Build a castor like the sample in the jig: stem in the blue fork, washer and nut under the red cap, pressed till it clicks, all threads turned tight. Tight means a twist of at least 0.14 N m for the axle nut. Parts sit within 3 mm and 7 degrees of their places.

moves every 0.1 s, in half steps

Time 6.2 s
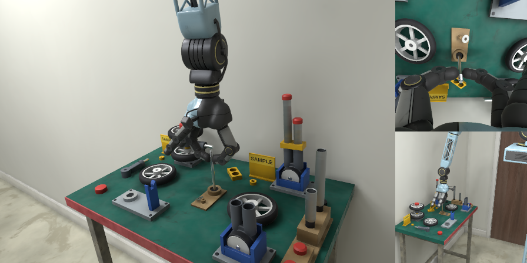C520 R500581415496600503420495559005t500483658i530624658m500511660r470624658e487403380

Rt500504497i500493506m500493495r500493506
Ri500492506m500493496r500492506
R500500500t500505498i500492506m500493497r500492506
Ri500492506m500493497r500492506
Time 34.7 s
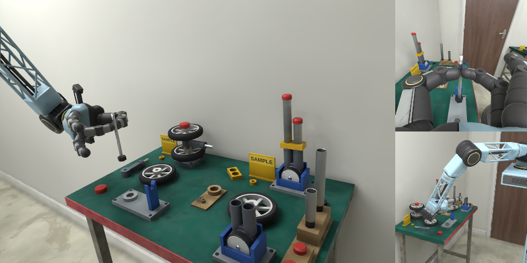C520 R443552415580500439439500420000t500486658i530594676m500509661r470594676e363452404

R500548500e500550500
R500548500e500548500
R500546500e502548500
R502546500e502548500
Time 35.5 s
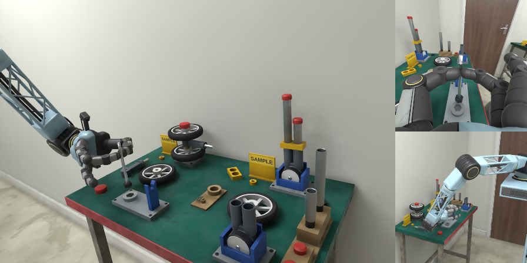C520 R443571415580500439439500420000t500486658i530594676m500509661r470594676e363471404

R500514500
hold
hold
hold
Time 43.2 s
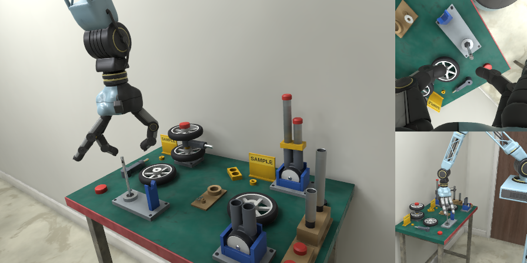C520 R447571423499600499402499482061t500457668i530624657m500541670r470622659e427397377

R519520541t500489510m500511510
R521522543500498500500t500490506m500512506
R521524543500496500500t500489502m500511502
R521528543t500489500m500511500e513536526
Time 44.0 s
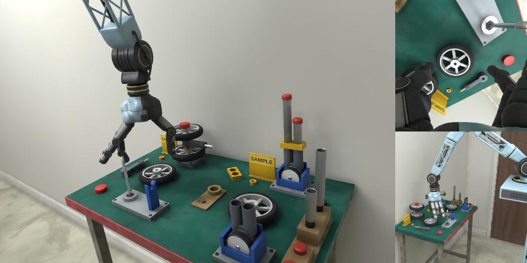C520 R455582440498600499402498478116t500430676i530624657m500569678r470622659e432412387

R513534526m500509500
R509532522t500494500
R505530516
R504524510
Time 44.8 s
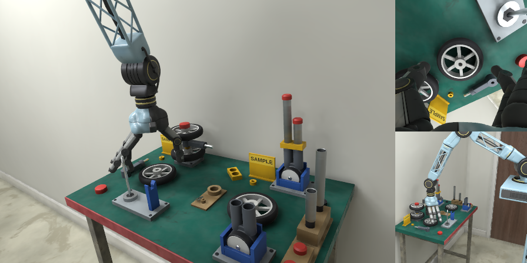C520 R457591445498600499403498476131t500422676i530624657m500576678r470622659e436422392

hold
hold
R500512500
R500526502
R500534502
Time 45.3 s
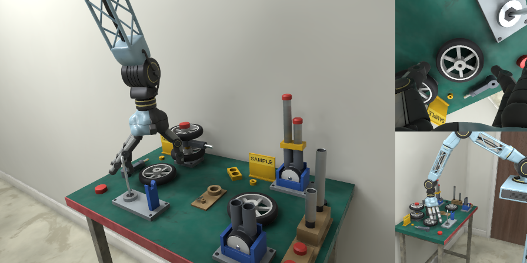C520 R457594445498600499403498476131t500422676i530624657m500576678r470622659e437424393

R502534502
R500530500
R500524500
R500512500
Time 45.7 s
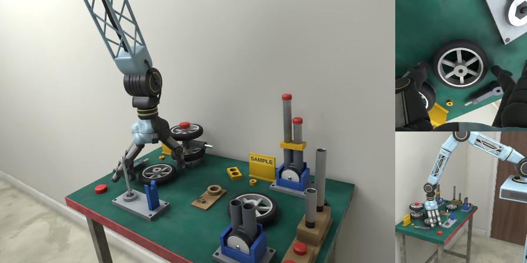C520 R457599446498600499403498476131t500422676i530624657m500576678r470622659e438429396

hold
hold
Rt500505500m500496500r500502498
R500500500t500509500m500493500
Rt500512500m500490500
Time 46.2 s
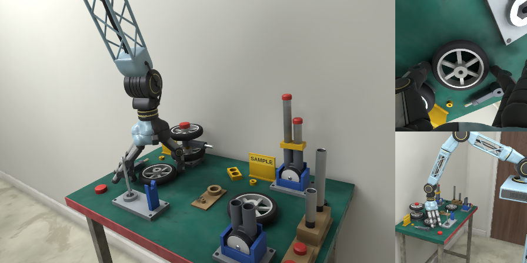C520 R457601445498600499403498476124t500425676i530624657m500573678r470622660e438429396

Rt500510500m500489500r500503497
Rm500495500
Rt500499501i500498501m500491501r500503498
Rt500504502i500494505m500482502r500499501
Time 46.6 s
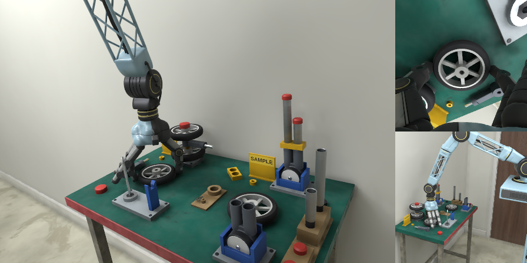C520 R457601445498600499403498476115t500430676i530624658m500569678r470621660e438429396

Rt500510502i500493506m500474501r500495504
Rt500513502i500492506m500477501r500492506
Rt500519500i500492506m500476499r500492506
Ri500492506r500492506
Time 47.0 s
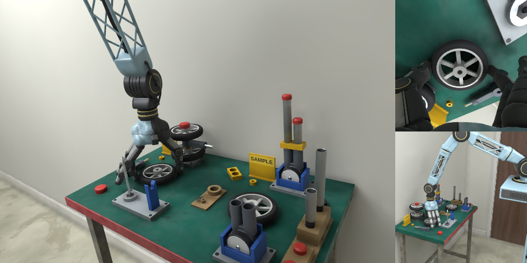C520 R457600445498600500403498476113t500428677i530615665m500565679r470615665e438429396

Ri500492505r500492505
Rt500516501i500492505m500475499r500492505
Ri500492505m500474499r500493504
Ri500492505r500492504
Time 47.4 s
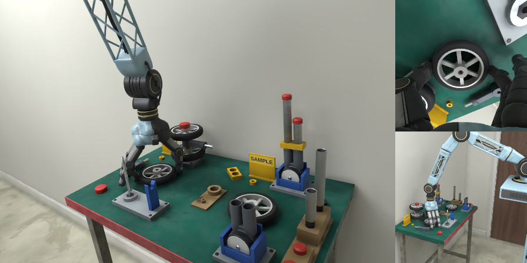C520 R457601445498600499403498476113t500430676i530606671m500566678r470606671e438429396

R500490500i500492505m500474500r500493504
R500470500i500493503r500493503e488478494
R498444498r500494503
R496420492
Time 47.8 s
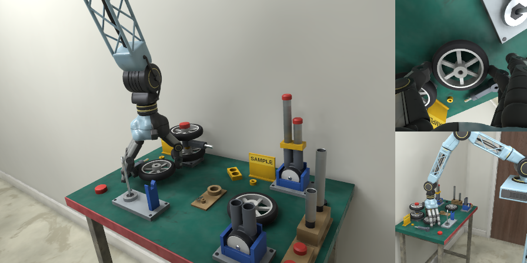C520 R457597445498600499403498476113t500429676i530598675m500566678r470598675e436425394

R495406484i500498501r500497501
R489398474
R481402463
R476410451e468418445
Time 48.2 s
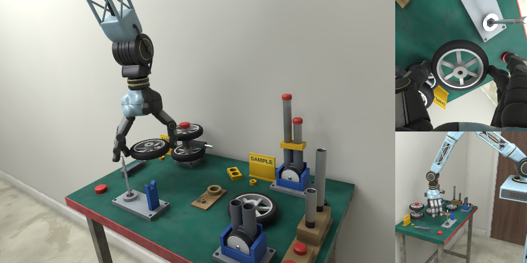C520 R455575440498600500403498476113t500429676i530595676m500565678r470594676e433407384

R470424435
R463438423
R461458417
R463480419
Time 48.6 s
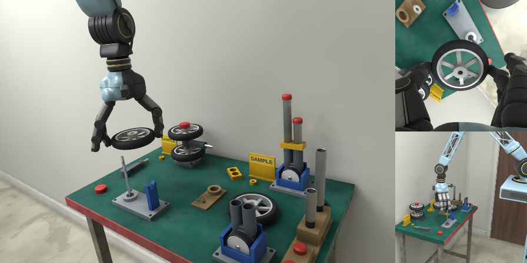C520 R448562425498600500403498476113t500429676i530595676m500565678r470594676e427392372

R468500433
R480514455
R491516478
R496508492
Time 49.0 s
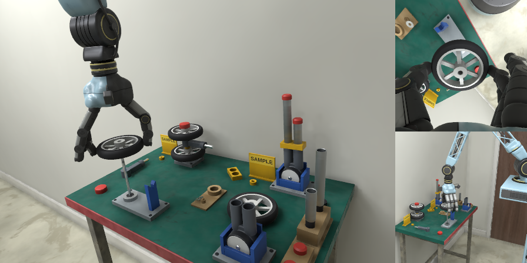C520 R443563415498600500403498476113t500429676i530595676m500565678r470594676e426389369

hold
hold
hold
R502502500
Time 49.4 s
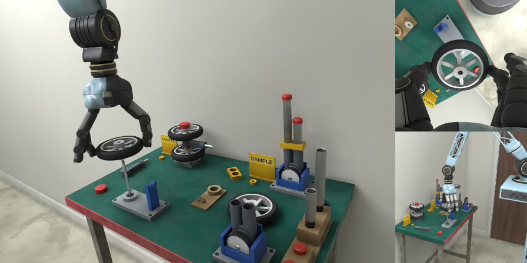C520 R442563415498600499403498476113t500429676i530595676m500565678r470594676e426389369

R500504500
R500506500
R500506500
R500508498
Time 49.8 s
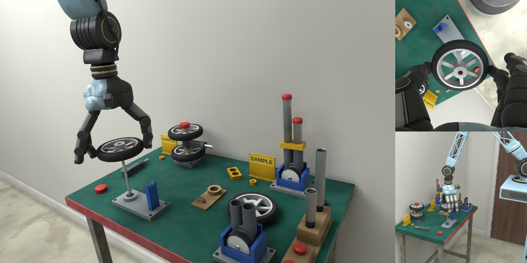C520 R443564415498600499403498476113t500429676i530595676m500565678r470594676e427390370

R500508498
R500510500
R500508500
R500508500
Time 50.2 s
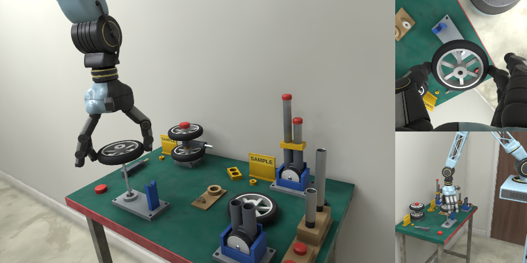C520 R442567415498600499403498476113t500429676i530595676m500565678r470594676e427392371

R500508500
R500508500
hold
hold
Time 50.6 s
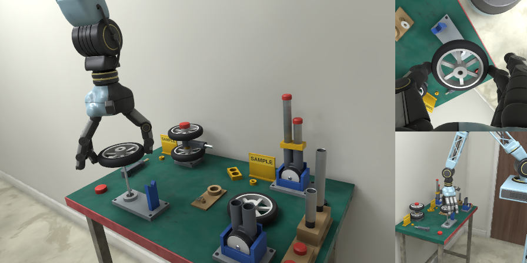C520 R442568415498600499403498476113t500429676i530595676m500565678r470594676e428393372

hold
R500516500e493512516
R500536500e499526526
R500552500e509538534
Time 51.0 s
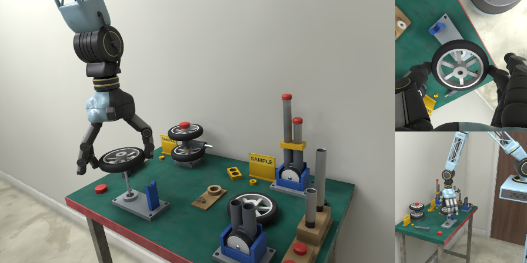C520 R442572415498600499403498476113t500429676i530595676m500565678r470594676e427395375

R502556500e515542535
R500558498e517546535
R498560498e517548535
R500560500e517548535
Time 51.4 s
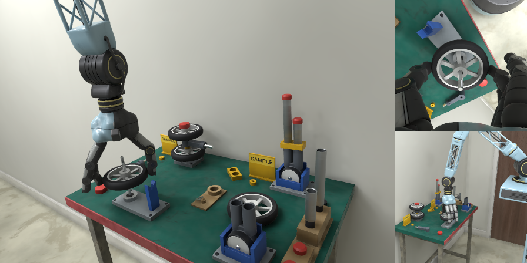C520 R442586415498600499403498476113t500429676i530595676m500565678r470594676e431405383

R502558500e517548531
R500548498e515540525
R500534498t500513501m500481500e511528516
R500516500t500504501m500494501e506514508
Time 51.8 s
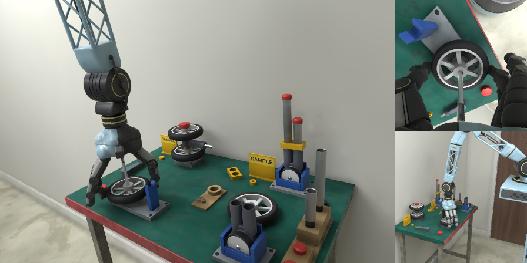C520 R442595415498600499403498476113t500429676i530595676m500565678r470594676e433413388

Rt500499500m500501500e502506502
hold
Rt500499500
Rm500501500
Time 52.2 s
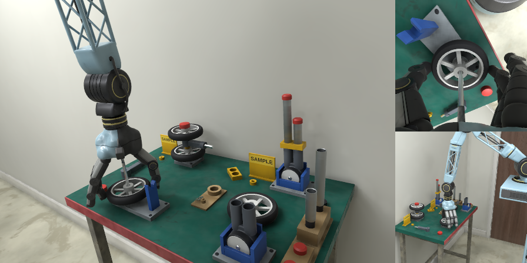C520 R442595415498600499403498476117t500427676i530595676m500567678r470594676e434414388

Rt500497500m500502500
Rt500493501i500510495m500507500r500510495
Rt500492500i500517491m500509500r500517491
Ri500517490r500517491
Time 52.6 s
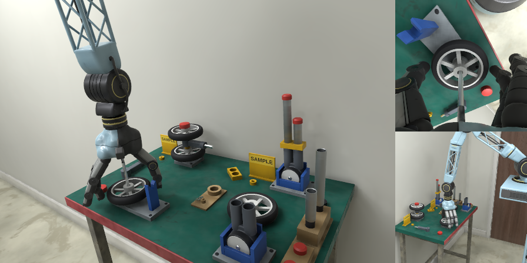C520 R442595415498600499403498476131t500420676i530606671m500574678r470606671e434414388

Ri500516489r500516490
Rt500499500i500514490m500501500r500514490
Rt500501500i500511491r500512491
Rt500502500i500507494
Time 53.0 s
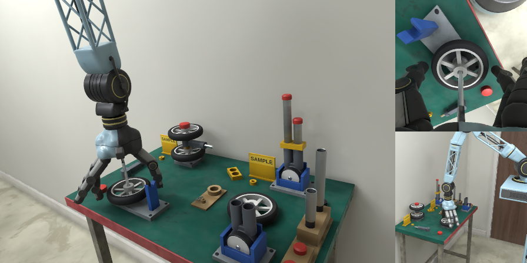C520 R442595415498600499403498476134t500419676i530622659m500576678r470622659e434414388

Rt500503500i500504497
R500496500r500501499
R500480500
R500458500500502500500m500499500
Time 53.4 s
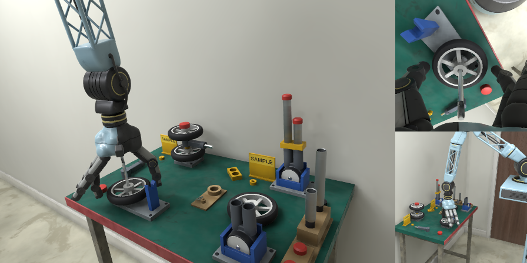C520 R442592415498600500403498476132t500421676i530625657m500576678r470623659e433413388

R500428500502508500500t500504500m500495500
R502408502504516502500t500507500m500492500r500502498
R504396508508524502500t500510500m500489500
R504394512508530502500t500509500m500489500
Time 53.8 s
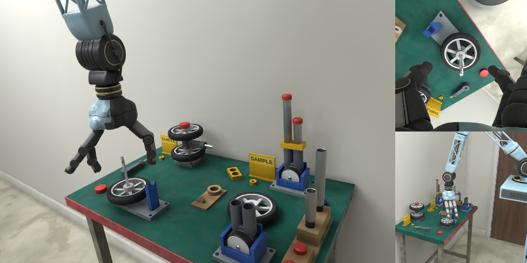C520 R443573416497600504401498489116t500428676i530625657m500567678r470622659e431398377

R505394522508532502500t500508500m500488500
R505398528510534502500t500506500m500488500
R507406534510536500500t500506500m500488500
R509414538510536500500t500507500m500488500
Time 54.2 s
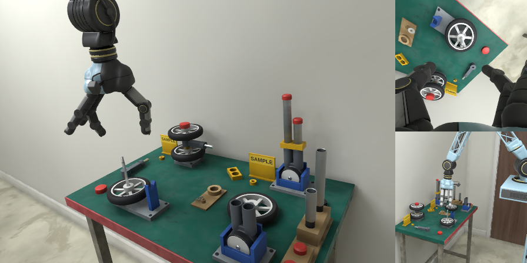C520 R444554421498599511401497511098t500434676i530625657m500555678r470622659e424384363

R506422546510534500500t500508500m500488496e453466464
R510428550512534498500t500509499m500488490
R510434556512536498500t500509500m500488486
R512440562510536496500t500509500m500490486
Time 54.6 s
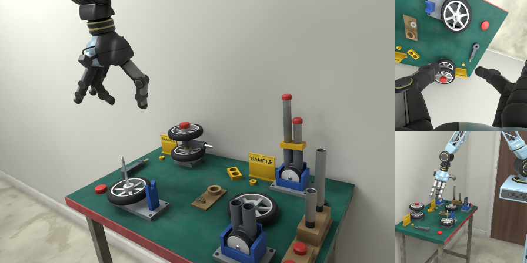C520 R446537433503598520408495539070t500444676i530625657m500537667r470622659e415378357

R514448569510534496500t500509499m500490491
R511454574510534494500t500510494m500490496
R513462579510534494500t500511489m500490499
R515470585510534494500t500512484m500494499
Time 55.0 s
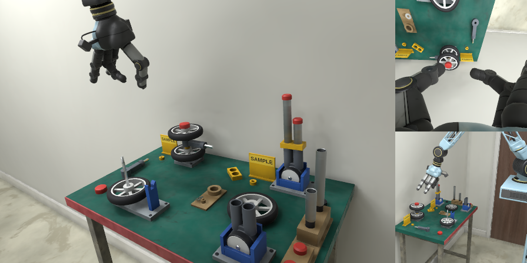C520 R449528449512596524421494561046t500457669i530625657m500526661r470622659e404379359

R517482593510536492500t500511486m500494499e434542550
R519494599510536492500t500510491e428558562
R514512601508532492500t500507496m500497500
R517528597508530492500t500506500
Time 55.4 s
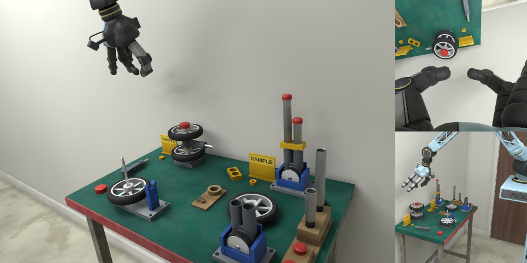C520 R453527467521594525436494577031t500468657i530625657m500522660r470622659e392390372

R517546581506526492500t500505501
R510560558506520492500t500506501
R505578532504512494500t500502500m500498499r500502498
R504590514504506496500t500504498i500497502m500494497r500500499
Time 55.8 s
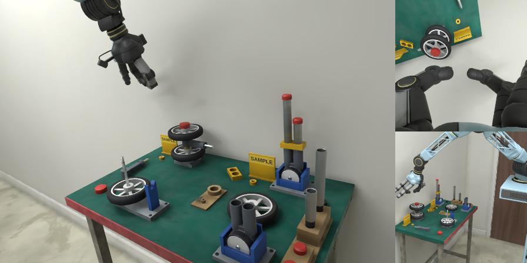C520 R456541481530592524449494586024t500473658i530625657m500521660r470622660e385407385

R504602502t500502500i500500499m500501500r500503498e499558542
R502608498t500501500i500500499m500499500r500503497
R500612496500500500500t500502501i500502498m500503502r500505496
R500612496
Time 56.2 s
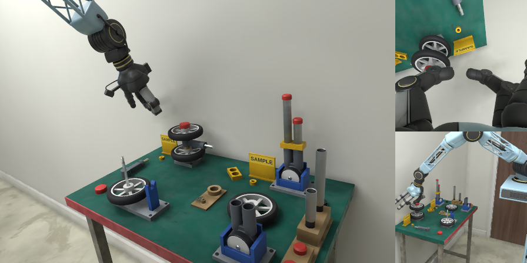C520 R456561481531592524450494586022t500475658i530624657m500520659r470623658e386420394

R500610498
R500608500m500501500
R500604498
R500594498
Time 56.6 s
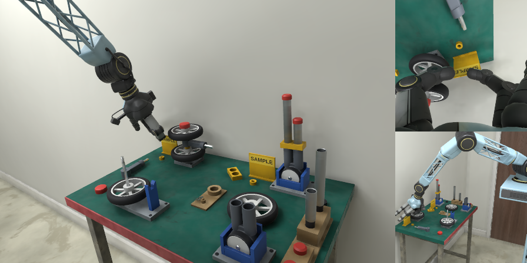C520 R456586481531592524450494586022t500476658i530624657m500521660r470625657e389434401

R500572498
R500548500
R500524500
hold
